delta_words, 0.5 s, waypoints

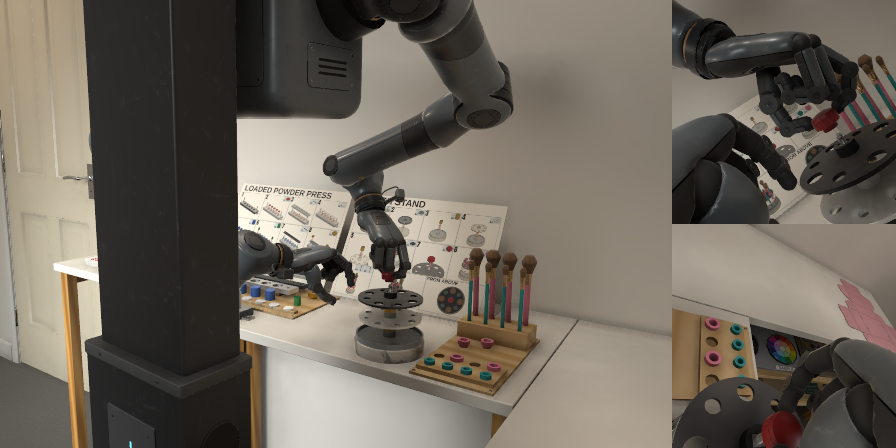R 109 296 1102, 0 100 0, 35 0 -94, 13, tips 17 26 108, 26 66 109, 6 45 63, -14 43 56. L 10 324 1109, 51 81 30, -60 58 -54, 21, tips 17 -21 123, 26 -72 124, 6 -44 75, -13 -40 67. Base. Camera 1250, 0 17 99, 100 -1 0

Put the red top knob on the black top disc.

R right 3 down 10 tipleft 1 close 13t500505498i499494498m500499501r500500500 L right 0 open 1t500501500i500499500m500500499r500500500 B500500500
